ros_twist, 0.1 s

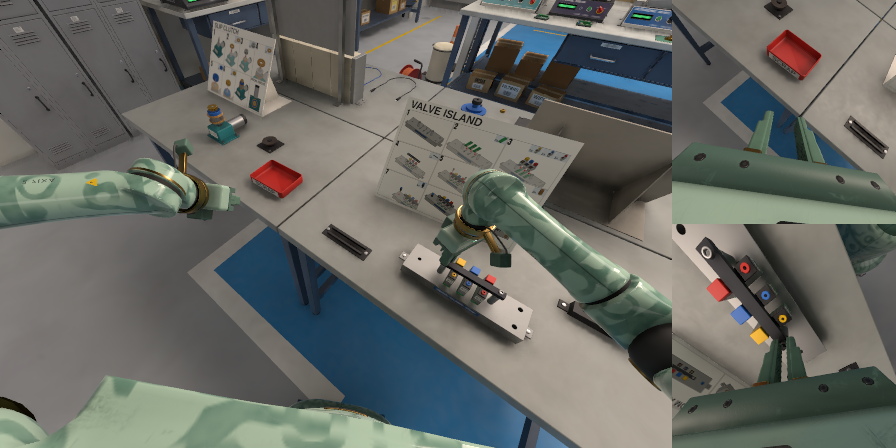R 473 -201 91, 0 0 -100, -60 80 0, 9. L 503 321 176, 64 1 -77, 0 -100 -1, 30. Base. Camera 137 12 600, 61 9 -78, 15 -99 0

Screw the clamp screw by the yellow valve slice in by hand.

right_twist: {linear: {x: 0.003, y: -0.003, z: -0.001}, angular: {x: -0.04, y: -0.05, z: -2.03}}
right_gripper: {position: 0.000}
left_twist: {linear: {x: 0.000, y: 0.000, z: 0.000}, angular: {x: 0.00, y: 0.00, z: 0.00}}
left_gripper: {position: 0.030}
cmd_vel: {linear: {x: 0.000, y: 0.000}, angular: {z: 0.00}}
